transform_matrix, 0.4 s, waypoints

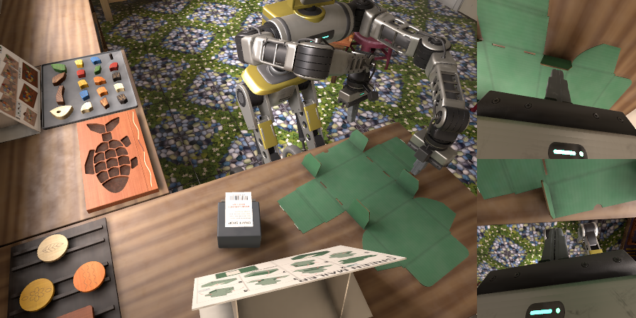R 300 51 98, 17 1 -99, 7 -100 0, 0. L 574 70 101, 0 -1 -100, 100 7 0, 0. Base. Camera 853 -690 867, -57 30 -77, 46 89 0
right matrix: 0.983 0.067 0.171 0.300 0.067 -0.998 0.007 0.051 0.171 0.004 -0.985 0.098; gripper: 0.000
left matrix: -0.067 0.998 -0.003 0.574 0.998 0.067 -0.006 0.070 -0.006 -0.003 -1.000 0.101; gripper: 0.000
base: 0.000 0.000 0.000

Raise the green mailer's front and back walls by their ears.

right matrix: 0.983 0.067 0.171 0.300 0.067 -0.998 0.008 0.050 0.171 0.004 -0.985 0.097; gripper: 0.005
left matrix: -0.065 0.998 -0.002 0.574 0.998 0.065 -0.006 0.069 -0.006 -0.003 -1.000 0.100; gripper: 0.054
